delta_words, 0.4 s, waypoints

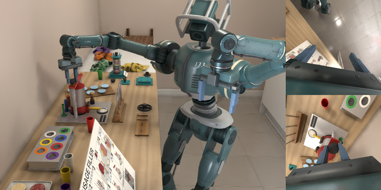R -364 588 1390, 1 100 0, -79 0 -61, 32. L 245 437 851, 0 100 0, 68 0 -74, 110. Base. Camera 826, 0 43 90, 100 -1 0

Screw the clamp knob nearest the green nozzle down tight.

R away 2 tipaway 1 cw 49 close 32 L right 1 B500500500
